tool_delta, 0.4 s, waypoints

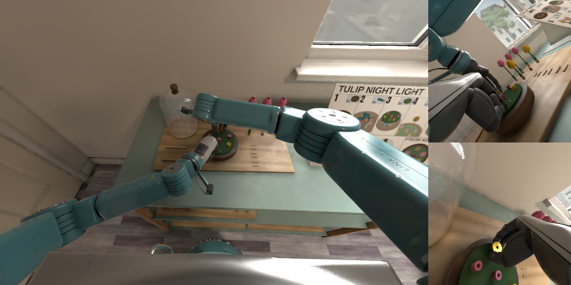R 23 486 426, -1 100 0, 57 0 82, 18, tips 14 30 124, 24 62 125, 6 62 124. L 2 494 334, 25 84 49, -37 55 -75, 0, tips 21 -44 80, 18 -43 122, 6 -43 74. Base. Camera 548, 0 80 59, 100 0 0

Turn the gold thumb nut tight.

R499501500500499517485t505515496i499493498m500496499 L498508509497499500500t500500500i502510495m501500501 B500501500
